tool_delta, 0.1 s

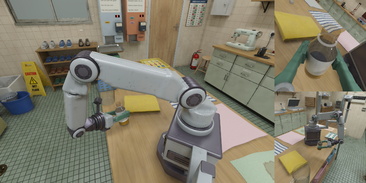R -71 417 444, 65 30 70, 76 -28 -58, 44. Camera 566, 0 55 83, 100 0 0

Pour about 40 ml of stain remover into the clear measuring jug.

R540472516503504484490
